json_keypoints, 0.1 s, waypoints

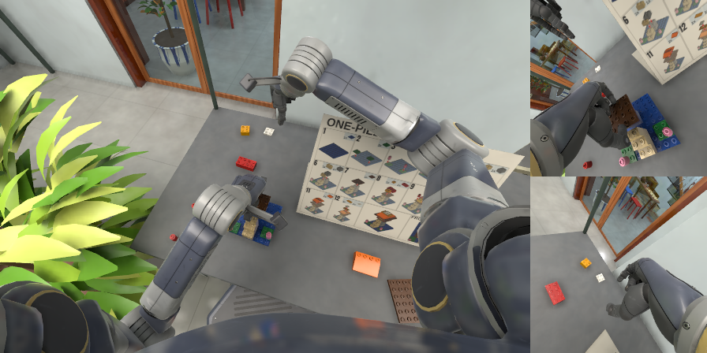R 562 -99 202, 0 -1 -100, 100 8 0, 32, tips 15 14 124, 15 80 126, 7 43 74, -10 41 66, -21 39 60. L 351 -13 78, 0 0 -100, -89 45 0, 30, tips 16 -16 108, 16 -78 108, 6 -45 65, -10 -41 58, -22 -41 52. Base. Camera 100 -8 643, 51 -6 -86, -12 -99 0
{"right": {"points": [561.9, -98.1, 322.1, 536.1, -100.9, 202.0, 588.4, -96.7, 202.2], "thumb": [15.3, 13.9, 124.0], "index": [15.2, 79.5, 125.6], "middle": [6.6, 43.2, 74.0], "ring": [-9.7, 40.5, 65.8], "little": [-21.4, 38.9, 59.6]}, "left": {"points": [350.7, -12.3, 198.1, 328.6, -1.3, 78.1, 373.5, -23.9, 78.2], "thumb": [15.7, -16.1, 107.8], "index": [15.8, -77.8, 108.5], "middle": [6.5, -44.8, 64.7], "ring": [-10.4, -41.3, 57.7], "little": [-21.9, -41.3, 52.4]}, "base": [0.0, 0.0, 0.000]}

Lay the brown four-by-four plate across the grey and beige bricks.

{"right": {"points": [561.9, -98.7, 322.4, 535.9, -102.2, 202.3, 588.6, -97.2, 202.4], "thumb": [15.4, 13.9, 124.1], "index": [15.2, 78.9, 125.6], "middle": [6.6, 43.2, 74.1], "ring": [-9.7, 40.6, 66.0], "little": [-20.9, 39.1, 58.4]}, "left": {"points": [350.2, -13.7, 199.1, 335.6, -5.2, 79.0, 366.6, -21.4, 79.2], "thumb": [16.0, -18.7, 107.3], "index": [16.0, -74.6, 107.9], "middle": [6.5, -44.9, 64.7], "ring": [-10.6, -41.5, 57.6], "little": [-21.3, -40.5, 53.0]}, "base": [0.0, 0.3, 0.001]}
